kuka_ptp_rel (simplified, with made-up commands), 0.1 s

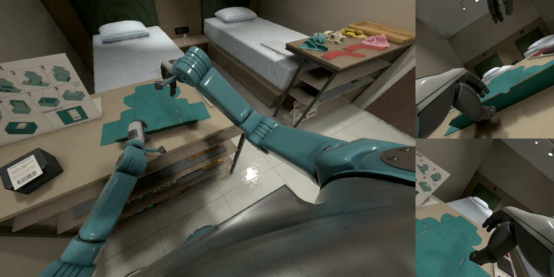R joints 54 16 -32 105 9 -80 42, 637 -118 230, 40 15 -90, 92 -6 40, 63, tips 15 8 124, 21 86 125, 4 85 126. L joints 31 10 -44 95 -27 -48 64, 604 30 66, 57 -22 -79, -82 -5 -57, 33, tips 15 -23 124, 21 -70 125, 4 -71 125. Torso joints 283. Base. Head -27 53. Camera 143 -33 529, 53 -27 -80, -45 -89 0

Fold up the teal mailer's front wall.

R: GRIP(63.0)
L: PTP_REL {A1 0.78, A2 -0.37, A3 -0.09, A4 -2.25, A5 0.78, A6 1.34, A7 -0.04}
L: GRIP(26.6)
L: SET_thumb({thumb_x 0.1, thumb_y -1.7, thumb_z 0.0})
L: SET_index({index_x 0.0, index_y 2.6, index_z 0.0})
L: SET_middle({middle_x 0.0, middle_y 2.0, middle_z 0.0})
